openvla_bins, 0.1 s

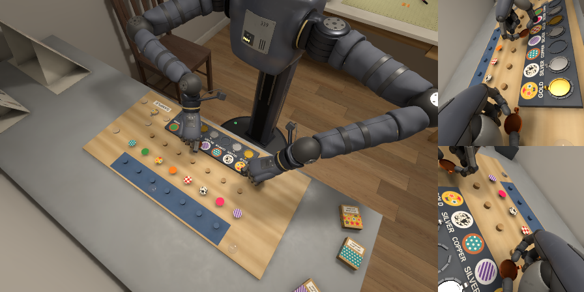R -82 -5 860, -1 55 84, -4 84 -55, 17, tips 17 24 107, 17 67 109, 6 45 62, -10 42 56, -22 42 51. L 129 104 792, 0 54 84, 100 0 0, 16, tips 18 -24 107, 18 -67 108, 6 -44 64, -10 -43 58, -22 -42 52. Base. Camera 1582, 1 -54 -84

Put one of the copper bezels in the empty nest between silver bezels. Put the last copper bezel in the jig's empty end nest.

126 123 131 128 126 124 5 128 128 128 128 128 128 128 128 128 128 128 128 128 128 128 123 122 131 128 117 113 4 128 128 128 128 128 128 128 128 128 128 128 128 128 128 128 128 128 128
